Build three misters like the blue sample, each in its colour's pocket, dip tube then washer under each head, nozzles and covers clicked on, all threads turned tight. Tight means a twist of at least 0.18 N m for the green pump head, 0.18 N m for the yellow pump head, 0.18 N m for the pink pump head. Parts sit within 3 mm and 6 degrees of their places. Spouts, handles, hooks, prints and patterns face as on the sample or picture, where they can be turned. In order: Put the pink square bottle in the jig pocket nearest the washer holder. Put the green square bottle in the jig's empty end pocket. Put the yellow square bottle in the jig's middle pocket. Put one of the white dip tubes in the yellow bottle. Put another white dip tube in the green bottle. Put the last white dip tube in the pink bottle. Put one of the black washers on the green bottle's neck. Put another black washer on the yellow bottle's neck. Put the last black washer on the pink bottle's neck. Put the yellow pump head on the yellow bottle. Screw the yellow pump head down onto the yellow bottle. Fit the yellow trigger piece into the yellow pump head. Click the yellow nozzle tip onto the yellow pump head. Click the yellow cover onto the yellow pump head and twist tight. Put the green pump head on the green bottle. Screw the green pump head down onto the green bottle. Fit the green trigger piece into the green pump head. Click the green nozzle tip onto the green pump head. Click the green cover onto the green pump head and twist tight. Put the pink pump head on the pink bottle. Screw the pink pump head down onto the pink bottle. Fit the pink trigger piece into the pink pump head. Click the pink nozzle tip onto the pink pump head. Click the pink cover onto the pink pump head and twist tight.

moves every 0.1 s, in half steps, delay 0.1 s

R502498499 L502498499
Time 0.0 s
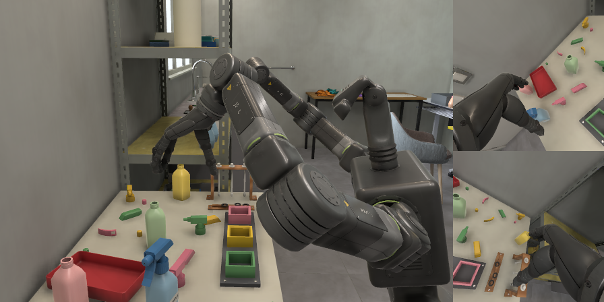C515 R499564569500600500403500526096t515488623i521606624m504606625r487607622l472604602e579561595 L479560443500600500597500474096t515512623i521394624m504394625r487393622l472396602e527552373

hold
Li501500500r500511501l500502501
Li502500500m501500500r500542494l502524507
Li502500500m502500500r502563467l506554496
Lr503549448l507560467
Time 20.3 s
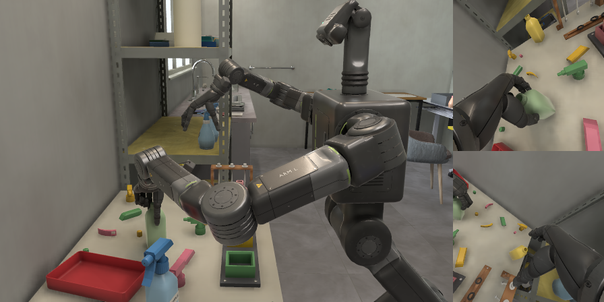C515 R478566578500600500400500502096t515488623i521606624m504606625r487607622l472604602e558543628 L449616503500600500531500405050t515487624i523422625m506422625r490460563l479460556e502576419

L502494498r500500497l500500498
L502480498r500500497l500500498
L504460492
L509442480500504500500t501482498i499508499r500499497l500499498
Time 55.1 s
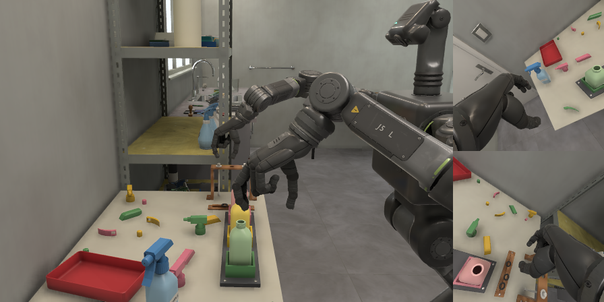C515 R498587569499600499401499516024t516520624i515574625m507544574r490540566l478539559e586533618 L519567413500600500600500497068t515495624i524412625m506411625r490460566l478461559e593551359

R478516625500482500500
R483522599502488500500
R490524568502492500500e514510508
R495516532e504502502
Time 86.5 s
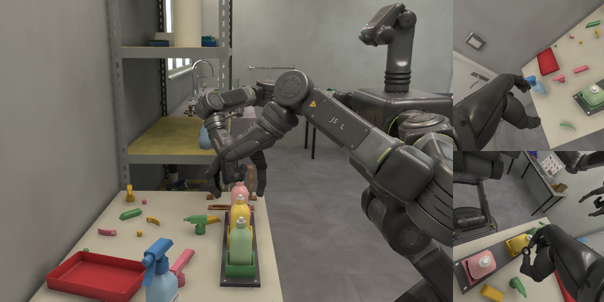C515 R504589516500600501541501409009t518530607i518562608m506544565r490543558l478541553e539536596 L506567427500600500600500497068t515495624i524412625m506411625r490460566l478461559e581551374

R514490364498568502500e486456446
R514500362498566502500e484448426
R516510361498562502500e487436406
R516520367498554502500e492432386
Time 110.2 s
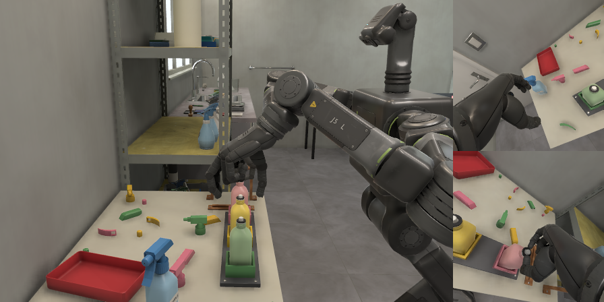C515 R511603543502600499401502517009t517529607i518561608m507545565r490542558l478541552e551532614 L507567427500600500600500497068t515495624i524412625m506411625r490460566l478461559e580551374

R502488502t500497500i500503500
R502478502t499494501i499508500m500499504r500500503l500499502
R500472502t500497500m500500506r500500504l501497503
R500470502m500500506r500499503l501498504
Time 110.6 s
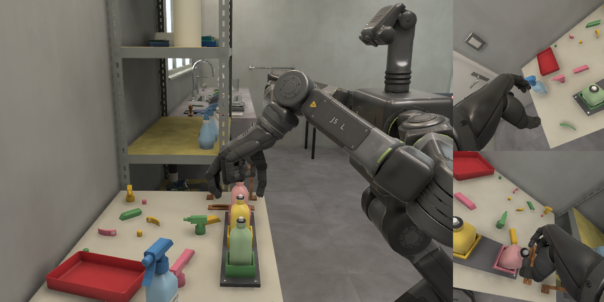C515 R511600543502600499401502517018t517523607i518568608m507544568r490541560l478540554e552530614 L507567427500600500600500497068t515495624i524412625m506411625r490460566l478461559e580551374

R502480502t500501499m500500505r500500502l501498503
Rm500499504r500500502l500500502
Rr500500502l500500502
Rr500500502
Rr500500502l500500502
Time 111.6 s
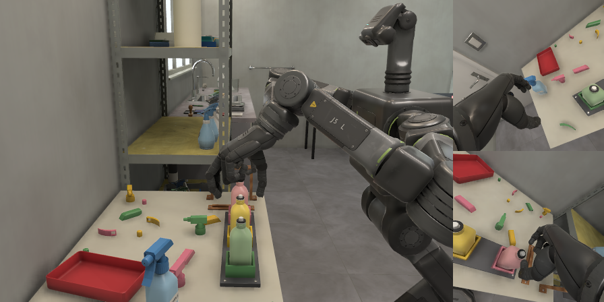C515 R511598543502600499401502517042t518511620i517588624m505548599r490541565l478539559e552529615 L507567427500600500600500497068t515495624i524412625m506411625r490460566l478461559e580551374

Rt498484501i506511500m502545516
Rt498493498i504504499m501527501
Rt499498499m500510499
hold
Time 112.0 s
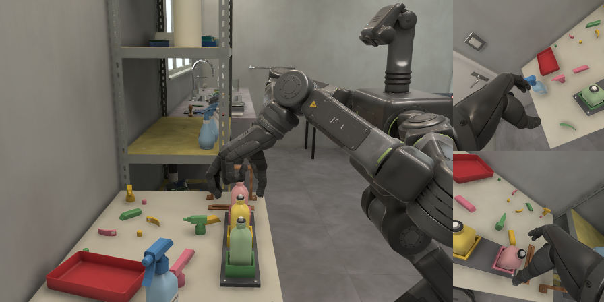C515 R511598543502600499401502517096t516489623i523605624m506604625r490540566l478539559e552529615 L507567427500600500600500497068t515495624i524412625m506411625r490460566l478461559e580551374

hold
hold
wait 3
R483488517502498500500t500511501i500490501m500495500e508488504
R461478533506496500500t500516501i500485501m500489500
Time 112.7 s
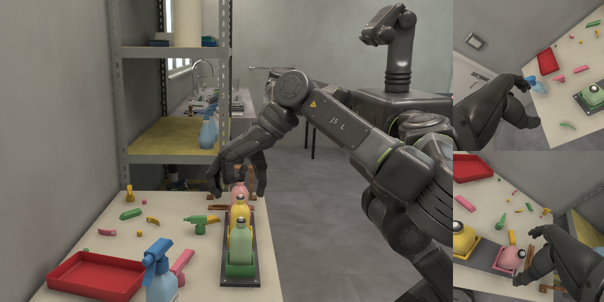C515 R511597543502600499401502516096t516491623i524602625m506605625r490540566l478539559e553528615 L507567427500600500600500497068t515495624i524412625m506411625r490460566l478461559e580551374

R432470558510492500500t499516501i500485501m500488500
R414474575514488500500t499514500i500487500m500488500
R397480587518482499500t500513500i500487500m500488500e516498515
R393494589522480499500t500505500i500494500m500488500e504500504
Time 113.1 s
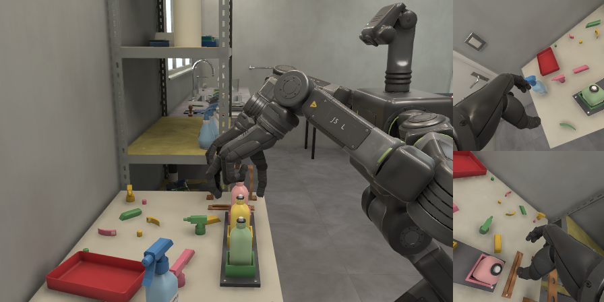C515 R494592557502600508400502509059t515511624i523583625m506588625r490540566l478539559e557527619 L507567427500600500600500497068t515495624i524412625m506411625r490460566l478461559e580551374

R393510589524478501500t500504500i500495500m500489500e496506498
R397524585524478503500t500503500m500495500e486514490
R399538585526478503500t500501500i500499500m501500500e477520483
R402550581526478505500t500505500i500497500m500498500r500500498l501501499
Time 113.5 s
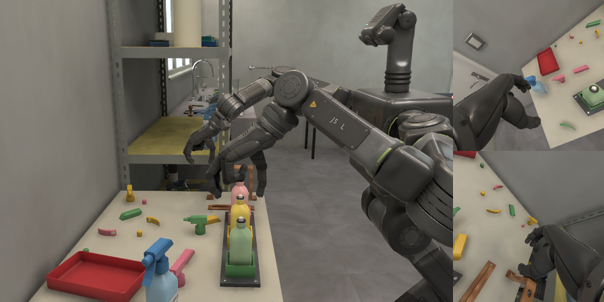C515 R473596575500597525400501494049t515515624i523578625m506579625r490540566l478539559e554529617 L507567427500600500600500497068t515495624i524412625m506411625r490460566l478461559e580551374

R402560581526478505500t500499500i500499500m500499500r499500500l501500500
R406564579524478507500t500504500i500497500m500497500r500500499
R408566577520480507500t500499500i500501500m500499500r500500501l500500501
R412562573518484507500i500501500e463554457
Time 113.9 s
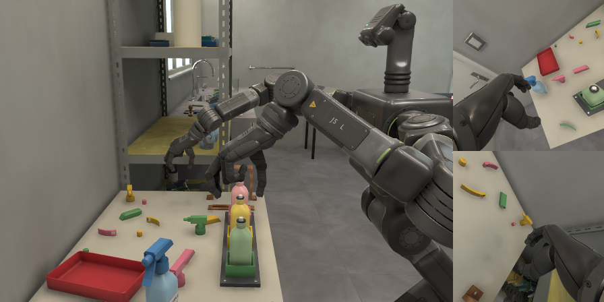C515 R453609592492592540402501480044t515517624i523576625m506577625r490540565l479539559e547538611 L506567427500600500600500497068t515495624i524412625m506411625r490460566l478461559e580551374

R430548560512488506500t500499500e467544457
R447530544508492504500
R473514523
R490504506502498502500
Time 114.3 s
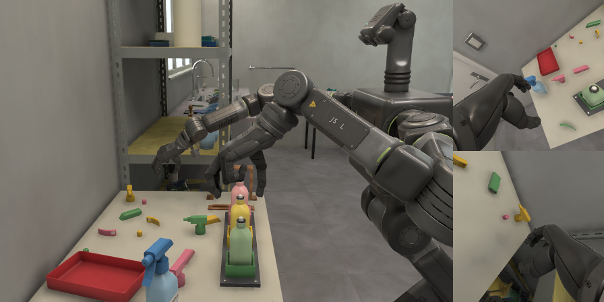C515 R442616601488589545403500474046t515516624i523577625m506577625r490540566l479539560e542545604 L506567427500600500600500497068t515495624i524412625m506411625r490460566l478461559e581551374

hold
hold
hold
hold
hold
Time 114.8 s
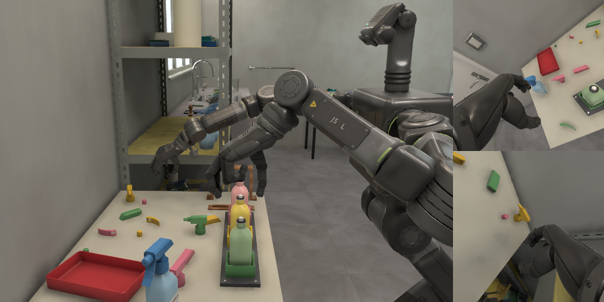C515 R441616601488588545404500474046t515516624i523577625m506577625r490540566l479539560e542546604 L506567427500600500600500497068t515495624i524412625m506411625r490460566l478461559e581551374

hold
R504498500
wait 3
B504501500
B514506500
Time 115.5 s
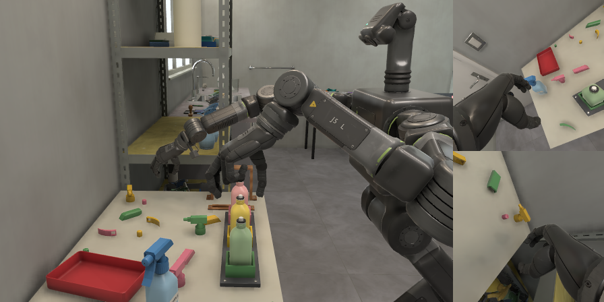C515 R442616601488588545404500474046t515516624i523577625m506577625r490540566l479539560e542545604 L506567427500600500600500497068t515495624i524412625m506411625r490460566l478461559e580551374

B528512500
B540518500
B548522500
R492504494 B551523500
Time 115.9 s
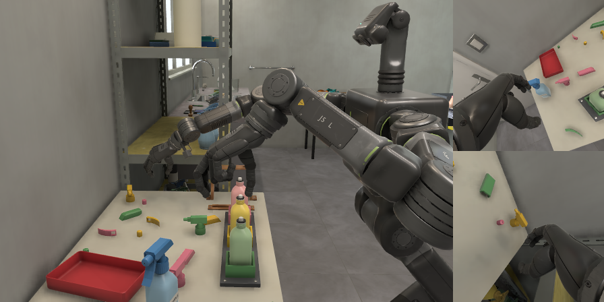C515 R430616597487588545403499474046t515516624i523577625m506577625r490540566l479539560e527546597 L495567423500600500600500497068t515495624i524412625m506411625r490460566l478461559e565551368

B549522500
B541518501
B528513501
B513506500
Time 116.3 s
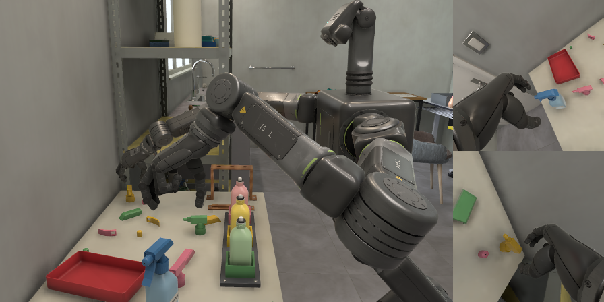C515 R408617587488588545404500474046t515516624i523577625m506577625r490540566l479539560e509545591 L473568413500600501600500498068t515495624i524412625m506411625r490460566l478461559e548551360

hold
hold
hold
hold
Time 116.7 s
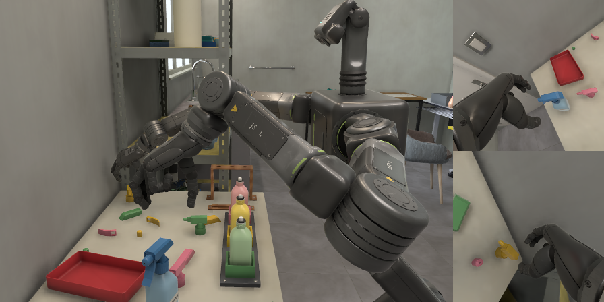C515 R409615588487588545403499474046t515516624i523577625m506577625r490540566l479539560e509545590 L474566414499600500600501498068t515495624i524412625m506411625r490460566l478461559e548551360

hold
hold
hold
hold
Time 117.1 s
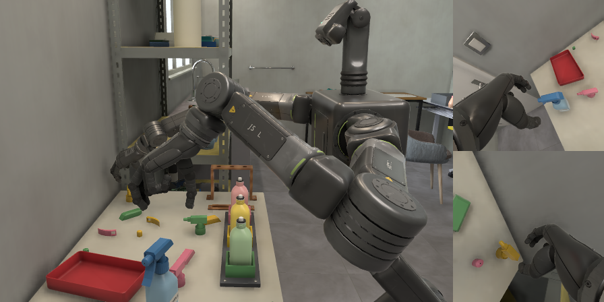C515 R407616587488588545404500474046t515516624i523577625m506577625r490540566l479539560e508546590 L472567413500600500600500498068t515495624i524412625m506411625r490460566l478461559e547551360

hold
hold
R504512500t500502500i500499500m500498500
R508526500t500507500i500493500m500493500
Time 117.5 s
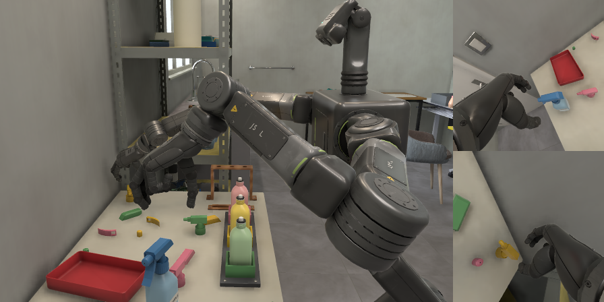C515 R408616587488588545404500474046t515516624i523577625m506577625r490540566l479539560e508546590 L473567413500600500600500498068t515495624i524412625m506411625r490460566l478461559e547551360

R510538502500502500500t500512500i500488500m500488500
R508540502t500511500i500488500m500488500
R504534500t500510500i500488500m500488500
R502526500t500509500i500495500m500495500
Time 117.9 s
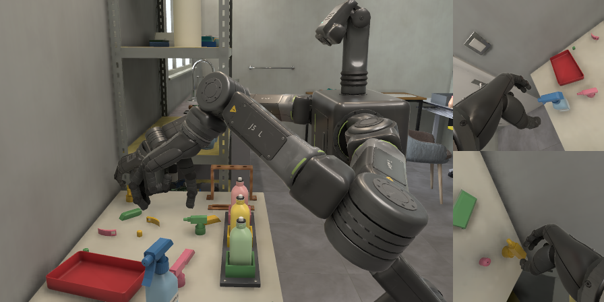C515 R409624587488588545403500475021t515528624i524565625m506564625r490540566l479539560e508550589 L473567413500600500600500497068t515495624i524412625m506411625r490460566l478461559e547551360

R502512502t500503500i500495500m500496500
Rt501502499i500498499m500498499
R502504502t502508497i499495498m500494497r500500498l500500498
R502504502t503516494i499493497m499492496r500500497l501500497
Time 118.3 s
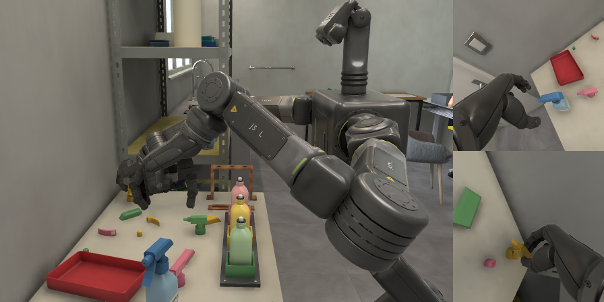C515 R409626587488588545403500475015t514530625i524560625m506560625r490540566l479539560e508551589 L473567413500600500600500498068t515495624i524412625m506411625r490460566l478461559e547551360

Rt503516495r500500497
Rt503517495i499493498r500500497l501501497
Rt503516495m500492497r500500497
R504494502r500500497l500500498
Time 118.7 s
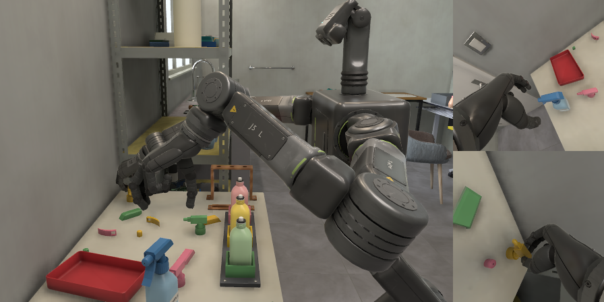C515 R409626587488588545403500475013t515531624i524560625m506559625r490540562l479539556e508551589 L473567413500600500600500498068t515495624i524412625m506411625r490460566l478461559e547551360

R504482502i499492498r500500497l500500498
R502466492500496500500
R499454474500488500500r500501497l500501498
R502454442500472500500e502466504
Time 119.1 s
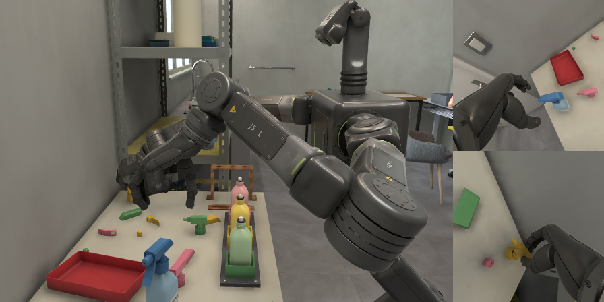C515 R409622586487588545404500473013t515531624i524560626m506559625r490540559l479540553e509548590 L473567413500600500600500497068t515495624i524412625m506411625r490460566l478461559e547551360

R509464410500456500500
R521472385500440500500i498492497r499501499l500501499
R532482377500428498500
R541488385498422500500
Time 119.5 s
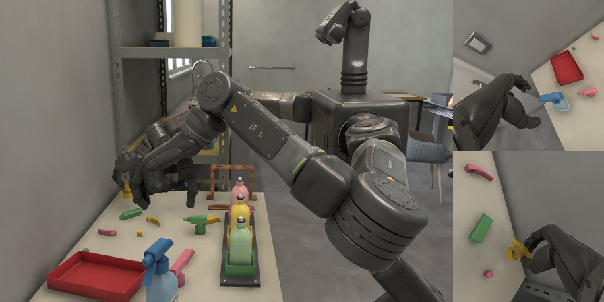C515 R410616567474588539418500443013t515531624i524560625m506559625r490541557l478541552e510544592 L473567413500600500600500498068t515495624i524412625m506411625r490460566l478461559e547551360

R547492395498420500500r500502499
R551496400498418500500
R557496402500416500500
R563500402498410500500
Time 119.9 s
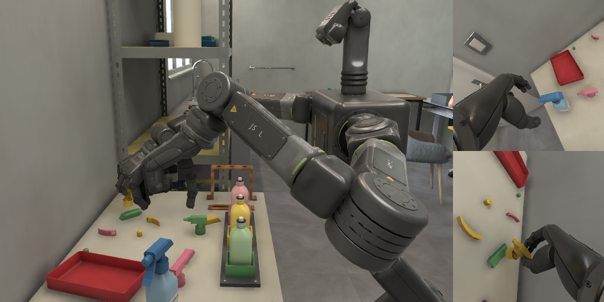C515 R419614545457588519459501409013t515531624i523560625m506559625r490543556l478542551e512549595 L473567413500600500600500498068t515495624i524412625m506411625r490460566l478461559e547551360

R571500400498406500500
R577504400498406498500
R581506402498410498500
R585510405498416498500
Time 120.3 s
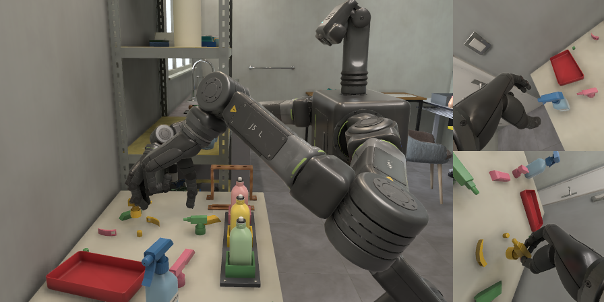C515 R430615527453588494513501401013t515531624i523560625m506559625r490543556l478542551e511558593 L473567413500600500600500498068t515495624i524412625m506411625r490460566l478461559e547551360

R589512411498424500500e481520461
R586516419500438500500
R566518442500458500500
R545520463500474498500
